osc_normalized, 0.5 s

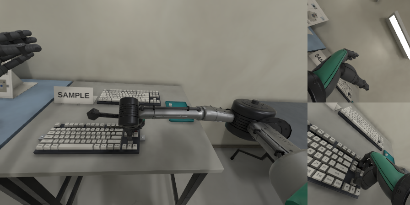R 507 -114 844, -4 0 -100, 92 -38 -4, 8, tips 18 30 107, 18 64 108, 7 43 74, -9 40 65, -21 39 59. L 577 100 1176, 32 -93 17, -94 -34 -6, 96, tips 15 12 123, 21 -106 124, 4 -106 125, -13 -107 122, -28 -104 102. Camera 174 -37 1246, 73 -37 -57, -39 -92 8

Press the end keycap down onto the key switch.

[0.100, -0.045, 0.037, -0.115, -0.272, 0.000, 0.83, 0.000, 0.000, 0.000, 0.000, 0.000, 0.000, 0.000, 0.000, 0.000, 0.000, 0.000, 0.000, 0.000, 0.000, 0.000, 0.000, 0.000, 0.000, 0.000, 0.000, 0.000, -1.00, 0.000, 0.000, 0.000, 0.000, 0.000, 0.000, 0.000, 0.000, 0.000, 0.000, 0.000, 0.000, 0.000, 0.000, 0.000]
